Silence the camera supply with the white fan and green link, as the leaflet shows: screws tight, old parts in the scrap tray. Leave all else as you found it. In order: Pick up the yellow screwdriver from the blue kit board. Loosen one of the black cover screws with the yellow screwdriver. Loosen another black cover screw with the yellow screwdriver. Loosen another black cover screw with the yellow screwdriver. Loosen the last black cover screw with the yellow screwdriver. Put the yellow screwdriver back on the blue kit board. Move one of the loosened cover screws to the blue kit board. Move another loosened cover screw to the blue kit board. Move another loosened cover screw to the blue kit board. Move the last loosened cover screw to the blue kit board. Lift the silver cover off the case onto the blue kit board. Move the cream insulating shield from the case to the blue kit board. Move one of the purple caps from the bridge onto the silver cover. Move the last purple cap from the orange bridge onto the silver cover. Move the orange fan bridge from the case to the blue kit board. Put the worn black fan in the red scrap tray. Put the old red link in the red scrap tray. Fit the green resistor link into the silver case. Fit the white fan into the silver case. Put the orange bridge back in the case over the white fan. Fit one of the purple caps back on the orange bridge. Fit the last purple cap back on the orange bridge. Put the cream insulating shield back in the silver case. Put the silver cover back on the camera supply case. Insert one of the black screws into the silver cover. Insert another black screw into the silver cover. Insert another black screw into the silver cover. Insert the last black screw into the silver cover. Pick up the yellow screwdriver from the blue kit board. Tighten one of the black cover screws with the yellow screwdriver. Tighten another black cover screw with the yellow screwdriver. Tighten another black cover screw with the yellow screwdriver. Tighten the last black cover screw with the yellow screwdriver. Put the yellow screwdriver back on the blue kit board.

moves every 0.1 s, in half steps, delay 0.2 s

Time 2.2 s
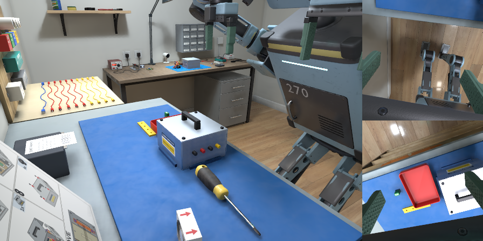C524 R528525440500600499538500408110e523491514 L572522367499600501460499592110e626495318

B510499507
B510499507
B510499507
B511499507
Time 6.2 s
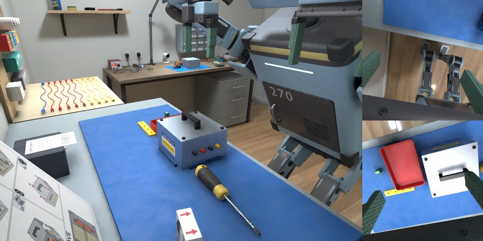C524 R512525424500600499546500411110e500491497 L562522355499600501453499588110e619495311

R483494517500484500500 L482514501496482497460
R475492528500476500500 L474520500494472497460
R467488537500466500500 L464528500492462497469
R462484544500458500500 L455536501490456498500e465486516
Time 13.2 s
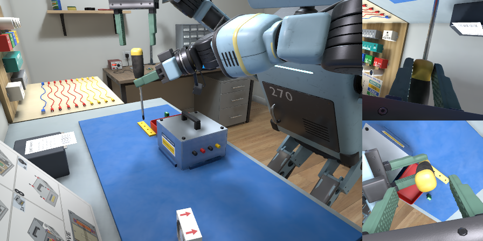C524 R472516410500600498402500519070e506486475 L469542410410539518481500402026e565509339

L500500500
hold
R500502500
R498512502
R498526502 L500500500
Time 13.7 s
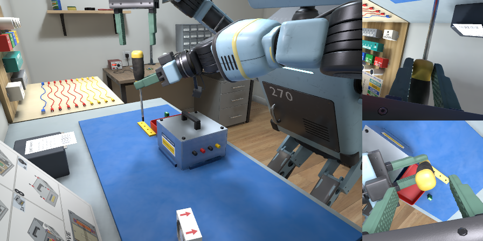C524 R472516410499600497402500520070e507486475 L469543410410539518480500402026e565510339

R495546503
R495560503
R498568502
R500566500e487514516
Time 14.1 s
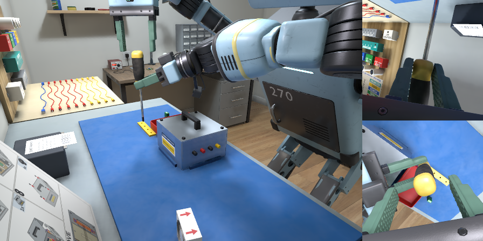C524 R471522410499600498402500520070e504488477 L469543410410539518480500402026e565510339

R500550500e492510511
R502530500
R502516500
hold
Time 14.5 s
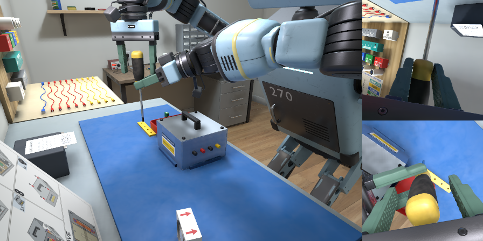C524 R471535410499600498402500520070e501492481 L469543410410539518480500402026e565510339

R500500500
R500500500500500500460
R500500500500500500460
R500500500500500500460
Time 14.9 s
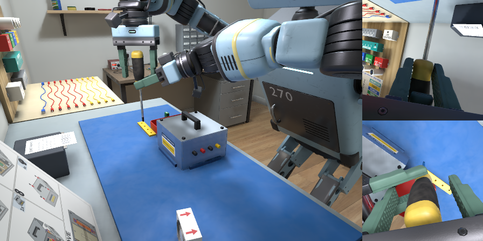C524 R471537410499600498402500520070e501492482 L469543410410539518480500402026e565510339

R500500500500500500460
R500500500500500500464
hold
hold
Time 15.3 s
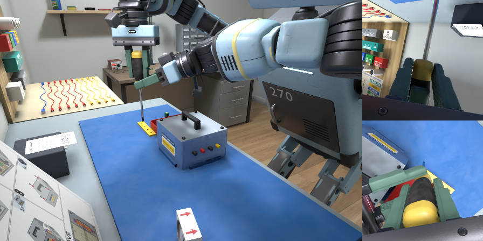C524 R471537410499600498402500520029e501492482 L469543410410539518480500402026e565510339

hold
L500500500500500500529
hold
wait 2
R500498500
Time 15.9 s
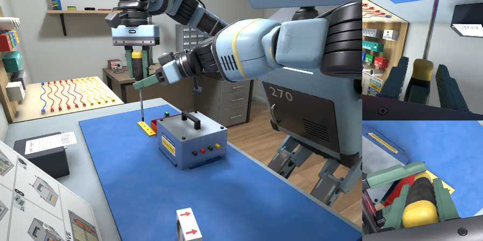C524 R471537410499600498402500520029e501492482 L469543410410539518480500402046e565510339

hold
L506498499
L517494497
L536484492
L559474488
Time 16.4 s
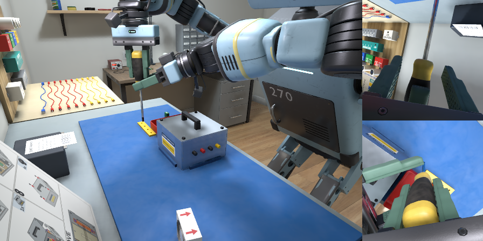C524 R471537410500600498402500520029e501492482 L470543410410539518480500402055e565510338

L568472479492504497500e544460467
L562482468481510493500e552448470
L548492457467516490500e555444475
L535504451458522487500e553442485
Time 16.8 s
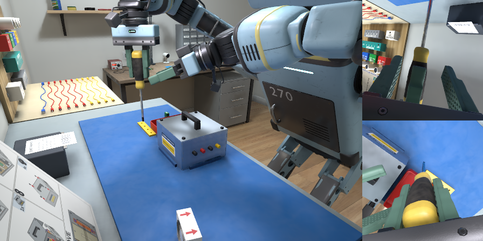C524 R471537410499600497402500520029e501492482 L483537406411541518478496402055e571506332

L527508446452528484500e554438495
L526510442448530483500
L526508440448532483500
L526508442452536482500
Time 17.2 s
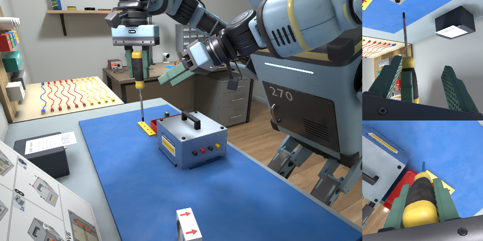C524 R471537410500600498402500520029e501492482 L490538395419555518460469414055e584493328

R500496500500516500500 L523510445454538482500e526504478
R502488498500554500500 L526510443456538482500e512538464
R507482497502586500500 L526510442457542481500e507554459
R513478496502600500500 L528508440459546481500e508544467
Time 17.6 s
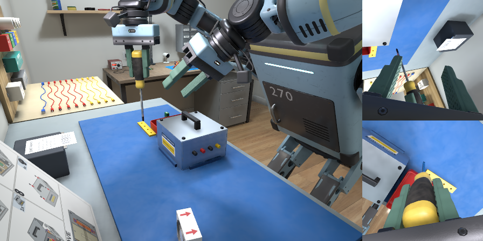C524 R471537410499600498405500530029e501492482 L496540382431571515435449443055e592487326

R519478497500604500500 L530508440461548479500
R521480495500604500500 L528506440461550479500
R523484496500604500500 L528508440463552480500
R525484494502604500500 L529506438469554479500
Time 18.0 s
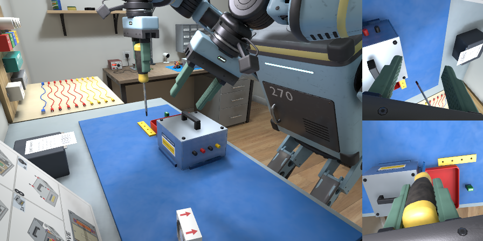C524 R474532410498600498452500588029e505486480 L502542368448585512415450486055e594496319

R528486492502602500500e531468487 L529506438473554479500
R527488494500604500500e532466489 L529506438473556477500
R525490496500604500500e523476494 L528506440475556478500
R519496497500598500500e507492497 L528504444479554478500
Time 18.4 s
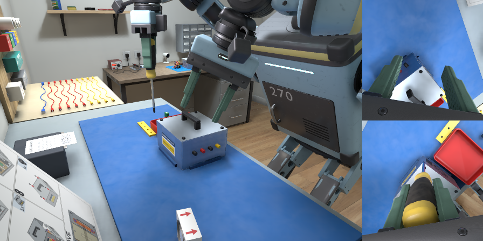C524 R480529408498600500528500596029e510480478 L509543355467594509412466532055e596499316

R515502496500596500500e494506501 L525504445485552479500
R513506496500596500500e491510503 L523504449487548480500
R509510497500594500500e498502498 L522504453489544480500
R504508501500562500500 L519502461492538485500
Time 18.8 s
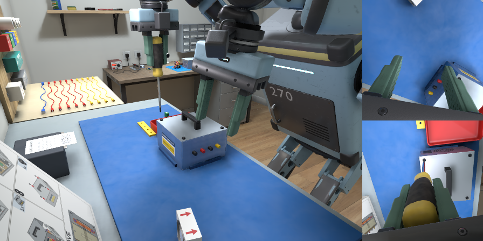C524 R484529407499600501586501550029e512478478 L515544342485599505429486569055e596501316

R502502500500522500500 L515502470494530487500
L510502479495520491500
L504502487497512495500
R500500500500500500500 L503500494498506498500
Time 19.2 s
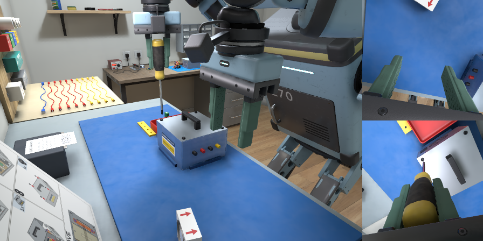C524 R485530407499600501599500516029e512478478 L519545334498600502448497586055e594502316

hold
hold
R498512502502500500500 L500500500
R498522502502500502500e489510504
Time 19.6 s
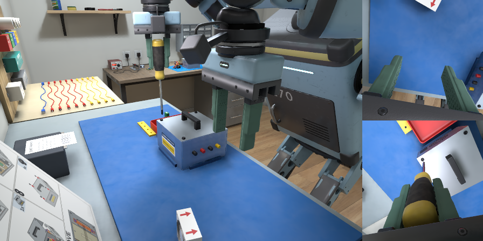C524 R485530407499600501599500516029e513478478 L519545333499600501452499588055e594502316

R500526502e485514508
R500522500500492500500e480520509
R500512500500450500500e468536511
R498510500500406500500e457552513
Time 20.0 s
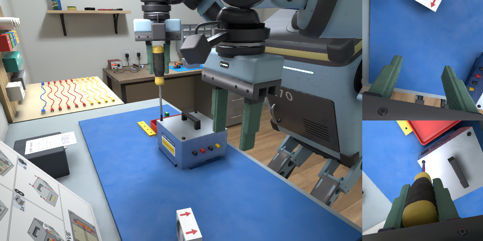C524 R485534407498600502599502517029e511479479 L519545333499600501452499588055e594502316

R498508500500388498500
R498508500500384498500
R498508500500382498500
R498508500500382498500
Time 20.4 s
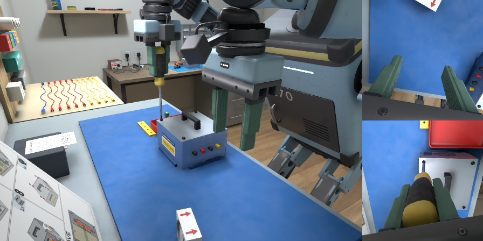C524 R485534407497600501566502575029e504487481 L519545333499600501452499587055e594502316

R498508500500382498500
R500508500500390500500
R500508500500432500500
R500508502500476500500
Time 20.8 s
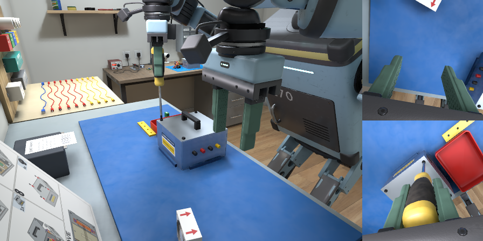C524 R485534407497600498484501599028e500493482 L519545333499600501452499587055e594502316

hold
hold
R498508500500450498500e496506497
R498510500500402498500
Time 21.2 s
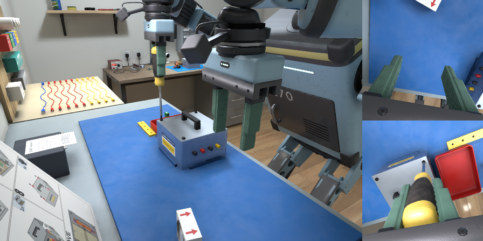C524 R485535407497600497464502593028e499495483 L519545333499600501452499587055e594502316

R500510500500386500500
R500510500500386500500
R500510500500386500500
R500510500500384500500
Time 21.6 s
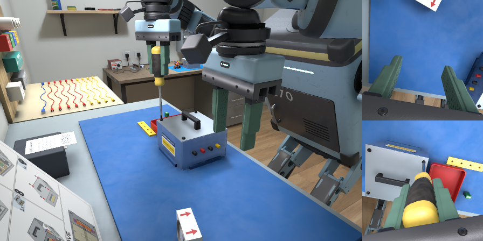C524 R485534407499600496413501550028e498497483 L519545333499600501452499587055e594502316

R498510500502384500500e495516493
R498510500502384500500e496514489
R498510502500384500500e493518493
R498510502500384500500e493518491
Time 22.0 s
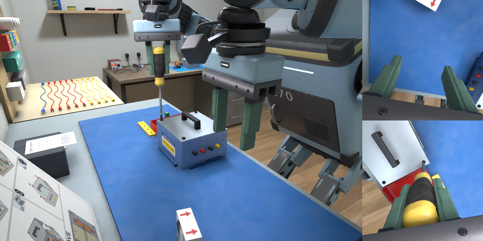C524 R485534407501600497406500466028e496501481 L519545333499600501452499587055e594502316

R498510502500384500500e495516491
R498510500500384500500e495518491
R498510500500384500500e495516491
R498510500500384500500e497512493
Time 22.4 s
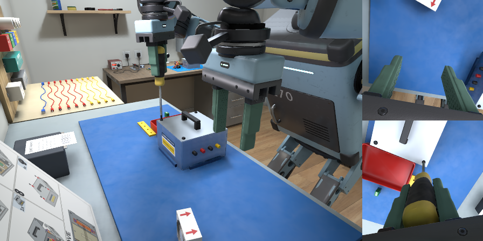C524 R485534407503600499466500406028e495504480 L519545333499600501452499587055e594502316

R498510500500386500500
R498508500500392500500
R498500500500432500500
R498492500500484500500e504486499
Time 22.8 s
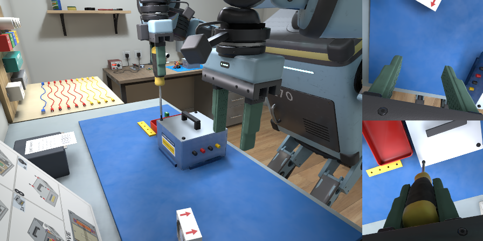C524 R485534407502600502549501413028e495507478 L519545333499600501452499587055e594502316

R500490500500546500500e507476505
R502492500500594502500
R502498500500612502500
R500498500500616500500
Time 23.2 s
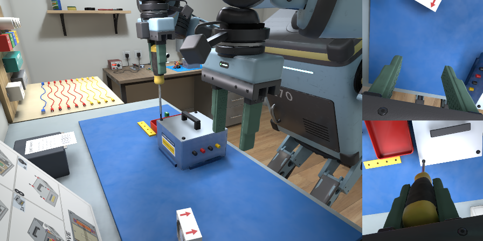C524 R485533407502600501543501410028e496505478 L519545333499600501452499587055e594502316

R500498500500616498500
R500500498500616500500
R500500498500618500500e507480509
R500500500500618500500
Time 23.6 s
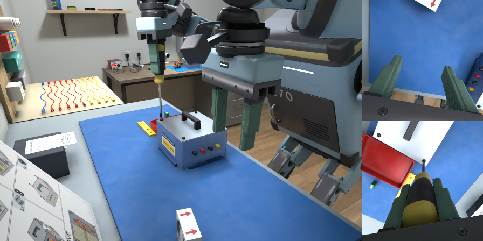C524 R485533407503600499458500409028e496503479 L519545333499600501452499587055e594502316

R498498500500618500500
R498498500500616500500
R500500500500616500500
R500500500500618500500e509478506
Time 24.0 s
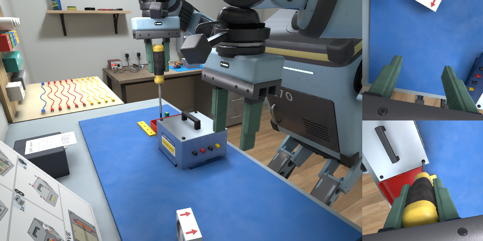C524 R485533407501600497403501476028e497499481 L519545333499600501452499587055e594502316

R500500500500618500500
R500500500500616500500
R500500500500616500500e514474500
R498498500500618500500
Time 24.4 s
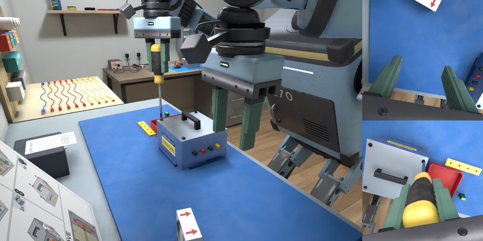C524 R485533407499600497420501561028e499495482 L519545333499600501452499587055e594502316

R500498500500618500500 L500500500
R500500500500616500500
R500500500500616500500
R500500502500618498500e520472491
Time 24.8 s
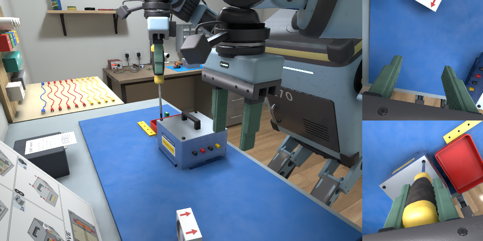C524 R485533407497600498497502600028e502490482 L519545333499600501452499587055e594502316

R500498502500618500500
R502498500502610500500
R502500500500568500500
R500500500500522500500
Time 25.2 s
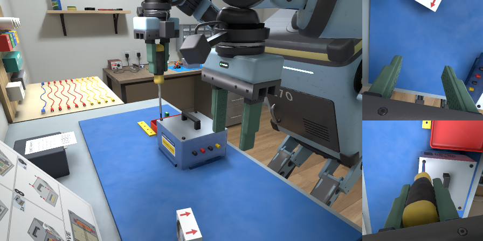C524 R485533407497600500576502565028e506484481 L519545333499600501452499587055e594502316

hold
R500500500500500500500
hold
R500502500
R500510500
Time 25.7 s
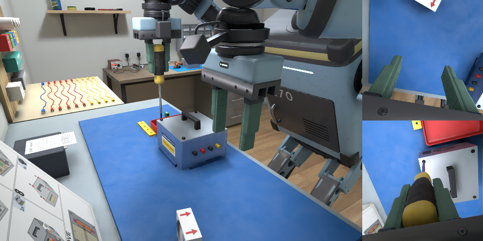C524 R485533407497600501587502549028e507483480 L519545333499600501452499587055e594502316

R500518500500492500500e484520501
R500512500500450500500e477530506
R498510500500406498500
R498510500500386498500
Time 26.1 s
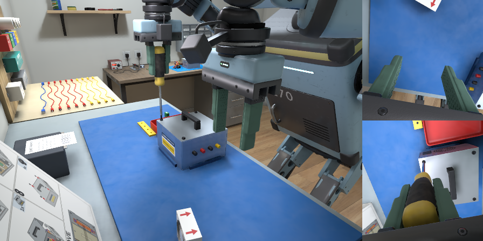C524 R485534407497600501583502555029e506485480 L519545333499600501452499587055e594502316

R498510500500382498500
R500510500500382500500
R500510500500382500500
R498510500500382498500e488522502
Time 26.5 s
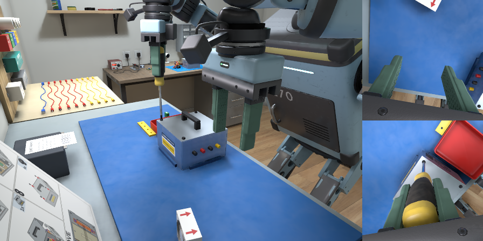C524 R485534407497600499514502599028e502490482 L519545333499600501452499587055e594502316

R498510500500382498500e489518502
R500510500500388500500e492514501
R500510500500394500500e492516501
R500510500500392500500e490520498
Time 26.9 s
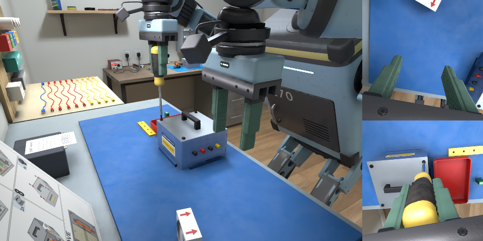C524 R485534407498600497432501574028e499495483 L519545333499600501452499587055e594502316

R498510500500384500500e488524496
R498510500500382498500e489526494
R498510500500382500500e491522494
R500510500500382500500e493520495
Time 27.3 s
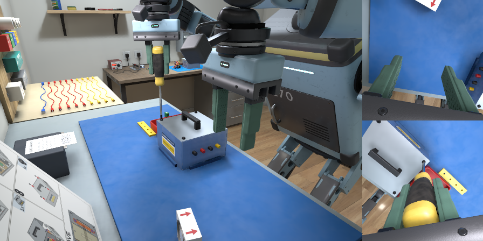C524 R485534407501600497400501499028e498498482 L519545333499600501452499587055e594502316

R500510500500382500500e493520493
R498510500500380500500e493522493
R498510502500380500500e493520493
R498510502500382500500e495516495
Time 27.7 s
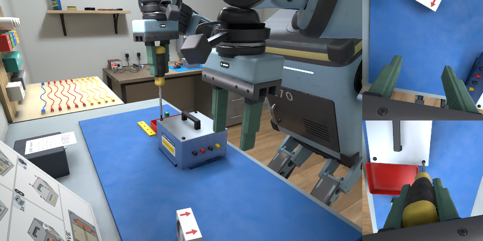C524 R485534407502600499438500421028e496502480 L519545333499600501452499587055e594502316

R498510500500382500500
R498510500500382500500
R498510500500382500500
R498502500500416500500
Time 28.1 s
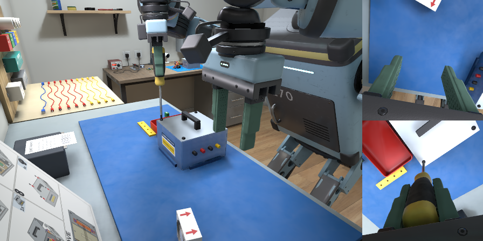C524 R485534407502600501523500403028e495505479 L519545333499600501452499587055e594502316

R498492500
R498490500500528500500
R500492500500582500500
R502496498500608500500
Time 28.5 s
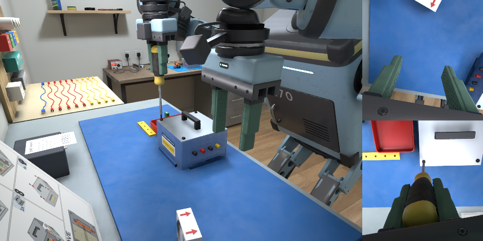C524 R485533407501600502562501422028e495506477 L519545333499600501452499587055e594502316

R500498500500616500500
R500500500500618500500
R500500500500616500500
R500500498500616500500
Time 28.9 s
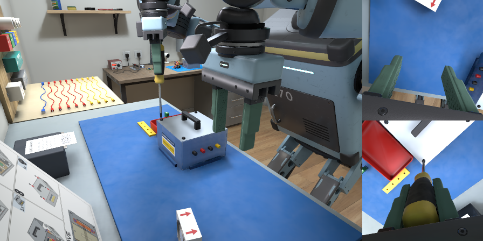C524 R485533407502600500486500401028e496505478 L519545333499600501452499587055e594502316

R500500498500618500500e505484509
R500498500500618500500
R500498500500616500500
R500500500500616500500
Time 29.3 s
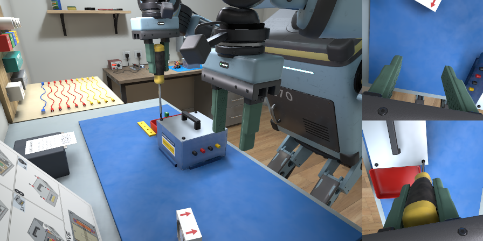C524 R485533407502600498414500449028e496502480 L519545333499600501452499587055e594502316

R498500500500618500500e509478508
R498500500500618500500
R500498500500618500500
R500500500500616500500
